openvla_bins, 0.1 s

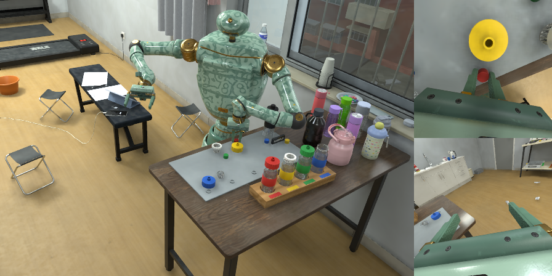R -336 -160 1824, -12 75 -64, -99 -10 7, 110. L 156 10 1985, -6 85 53, -99 -10 6, 24. Base. Camera 1840, 6 -84 -54

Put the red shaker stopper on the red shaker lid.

128 128 128 128 128 128 255 128 119 123 128 128 128 0 128 128 128
